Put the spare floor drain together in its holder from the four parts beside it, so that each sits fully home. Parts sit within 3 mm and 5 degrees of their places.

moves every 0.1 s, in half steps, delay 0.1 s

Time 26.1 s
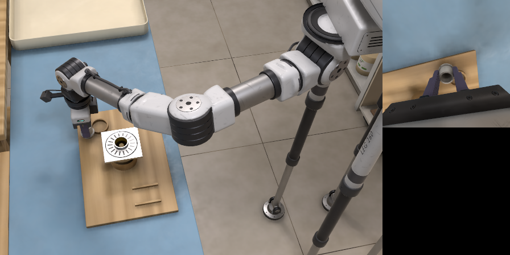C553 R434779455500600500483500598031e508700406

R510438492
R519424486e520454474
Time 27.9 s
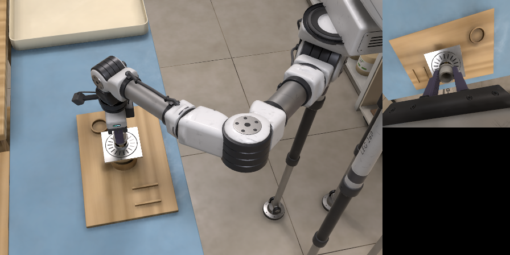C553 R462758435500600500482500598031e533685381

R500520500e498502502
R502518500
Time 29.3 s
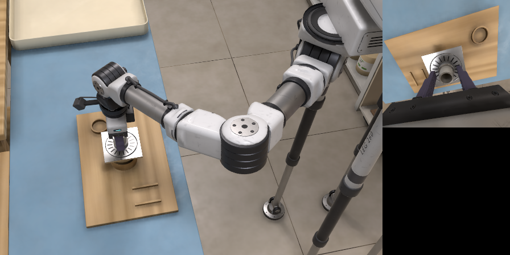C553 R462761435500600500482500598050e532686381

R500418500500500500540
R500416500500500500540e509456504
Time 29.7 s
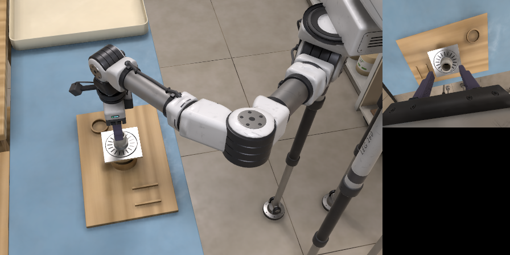C553 R462746435499600500482500598067e534679381

R500480500500500498528
R500496500
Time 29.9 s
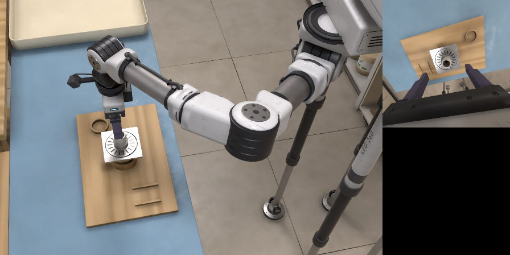C553 R462741435499600500482500598096e535676382

hold
hold
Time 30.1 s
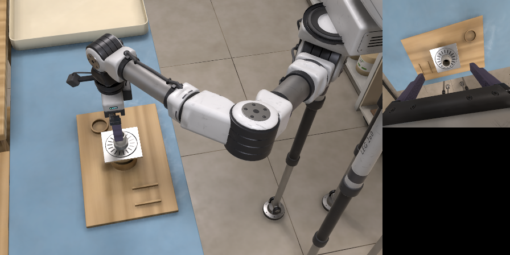C553 R462740435500600500482500598110e534676382

hold
hold
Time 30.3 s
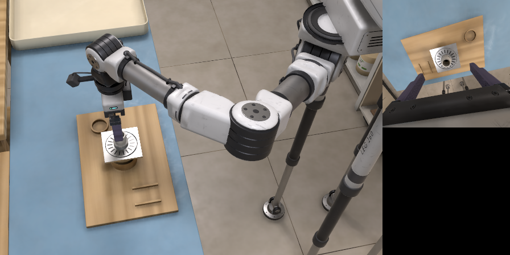C553 R462740435500600500482500598110e534676382

hold
hold
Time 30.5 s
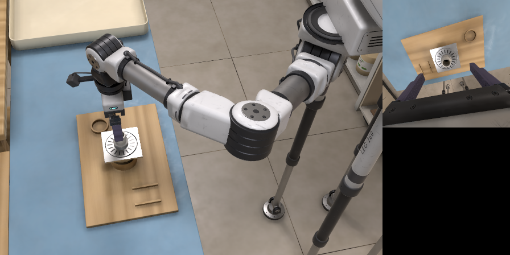C553 R462740435500600500482500598110e534676382

hold
hold
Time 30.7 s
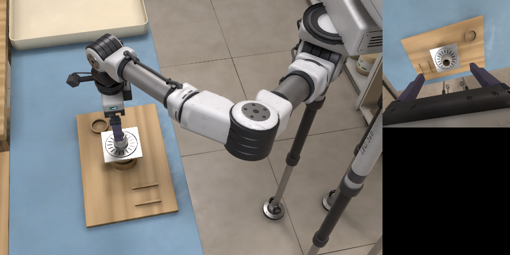C553 R462740435500600500482500598110e534676382

hold
hold
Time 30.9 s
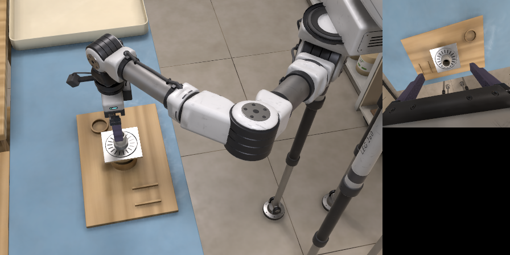C553 R462740435500600500482500598110e534676382

done
